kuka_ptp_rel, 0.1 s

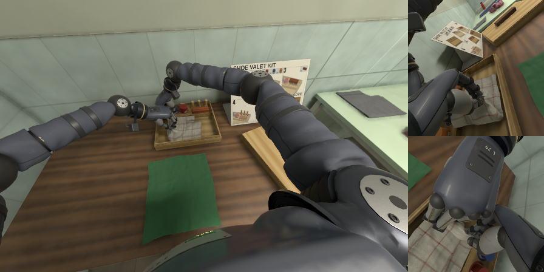R joints 86 18 -93 57 102 -63 -43, 656 -64 107, 3 -22 -97, 22 95 -21, 0, tips 16 33 124, 26 47 125, 5 48 126, -10 43 56, -22 42 51. L joints 82 23 -95 77 122 -42 -53, 567 -45 108, 3 -23 -97, -4 97 -23, 0, tips 15 -41 124, 23 -56 124, 8 -54 126, -10 -43 56, -22 -42 51. Torso joints 675. Base. Head -22 52. Camera 120 -26 579, 57 -24 -79, -38 -92 0

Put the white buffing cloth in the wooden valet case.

R: PTP_REL {A1 -0.52, A2 1.82, A3 -0.13, A4 1.33, A5 -0.10, A6 0.38, A7 -0.62}
L: PTP_REL {A1 -0.37, A2 -1.87, A3 -0.62, A4 -1.06, A5 -0.21, A6 1.12, A7 0.46}
SET_torso({t1 -1.6})
